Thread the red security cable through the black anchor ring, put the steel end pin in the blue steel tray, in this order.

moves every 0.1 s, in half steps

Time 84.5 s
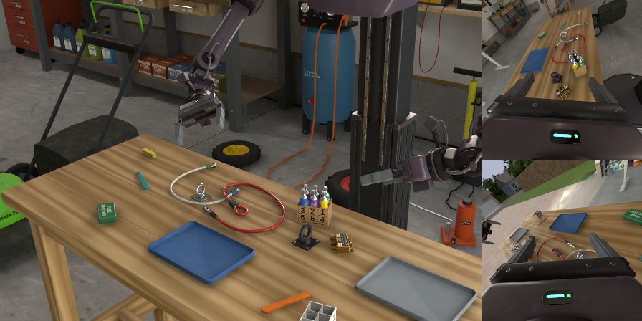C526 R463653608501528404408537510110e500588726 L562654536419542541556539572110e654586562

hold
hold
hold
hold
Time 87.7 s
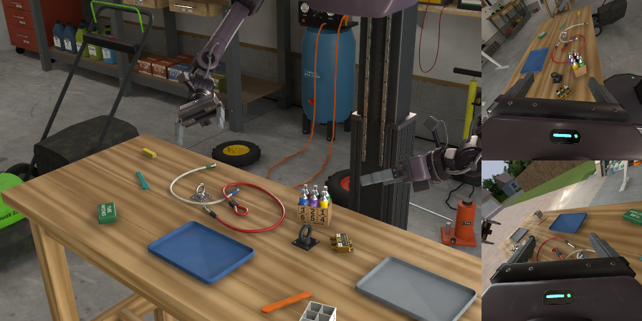C526 R463653608501528404408537510110e500588726 L562654536419542541556539573110e654586562

hold
hold
hold
hold
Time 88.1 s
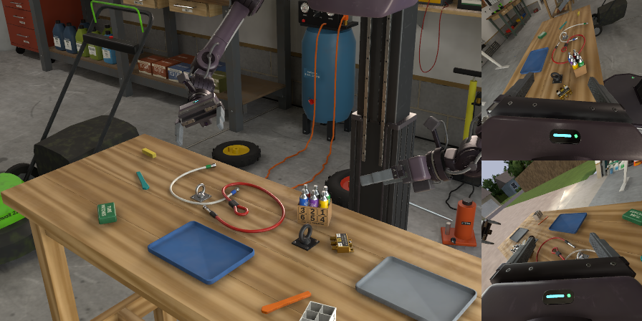C526 R463653608501528404408537510110e500588726 L562654536419542541556539573110e654586562

R502496499502502496460 L501494502497504502460
R503494493506504491460 L499490503490510504460
R504492488511508488460 L498484501484516505460
R504490483514510484500 L498480501481522507500
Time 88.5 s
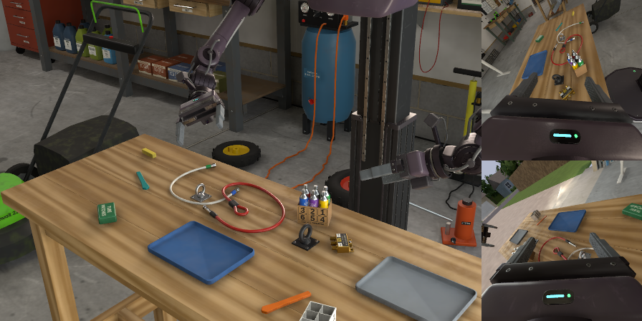C526 R464652606499534406411543517109e501588726 L562652536421543544561547563089e653584560

R505488482516510480500 L497474499479526508460
R505486482518512479460 L494468499479526508460
R505488485518514479460 L494464499478526510467e494468464
R506490487518514479467 L494460499478526510500e494464464
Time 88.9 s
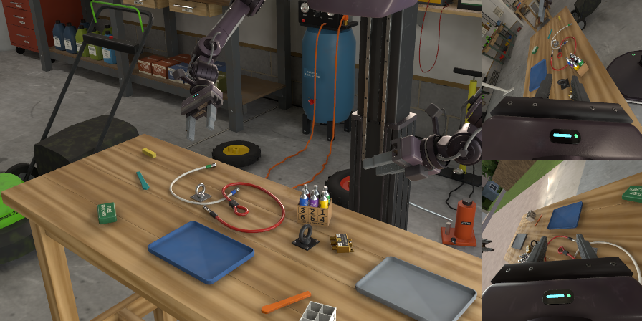C526 R465650602497545411420553529058e501588725 L560646535427545551568559544038e652579553

R504490488518514479500 L495458496478526510500e490468466
R504490488518516479500 L493460497477528508500e488466467
R504490488518518479500 L493462497477528508500e487466468
R503490486519518481500 L493464497478526510500e488464470
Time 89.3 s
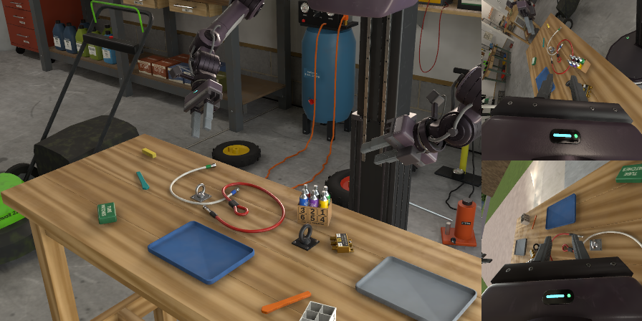C526 R465648599495559420436560549040e499590723 L559636534436551558569571514034e650571546

R505488485517518482500 L495466496478526510500e487466473
R505488485517518482500 L496466498478526510500e486470474
R506488487517518482500 L496466498478526510500e485472476
R506488487517520482500 L495468496478528510500e482470479
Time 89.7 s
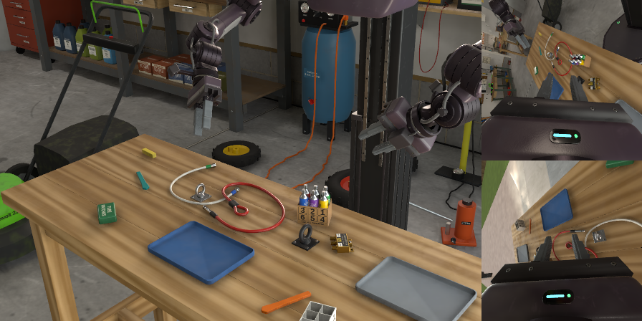C526 R466646595493570429453560565040e497594717 L557629532444557560564576487034e648563540

R505488485516520485500 L493468497477528508500e480474480
R505488485516520485500 L493470497477526508500e484472482
R506488487516522485500 L495472496478526510500e484472482
R506488487517524486500 L495472496478526510500e485470484
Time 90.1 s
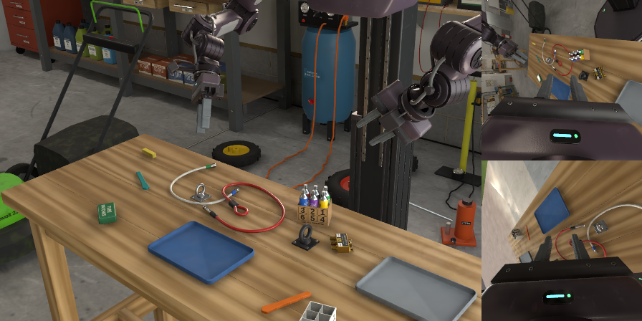C526 R467643591490580441472555579040e494598708 L556623531453564560553575461034e644557536

R506488487517524486500 L496474498478526510500e483476485
R505486485517524486500 L495476496476528511500e483478487
R505486485516524488500 L495478496477528508500e483470487
R506488487516524488500e475508423 L495476496477526508500e484470486
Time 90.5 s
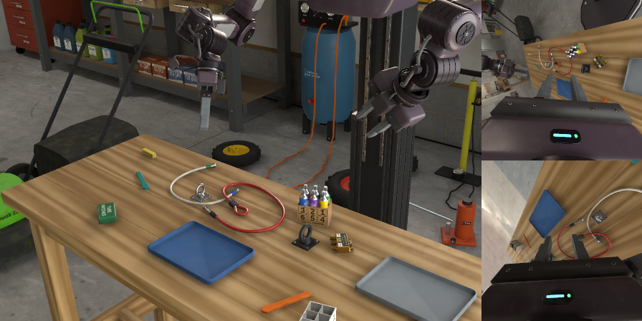C526 R468641587489588453493546588040e491603693 L555618529460572557538569438034e642550533

R506486487515524490500e457488428 L495476496478526510500e486474490
R506484484516524492500e423456435 L496480498478526510500e486474490
R506486487515524490500e392418446 L495482496478526510500e487478491
R502486489513526491500e388396448 L495482496479524508500e487480491
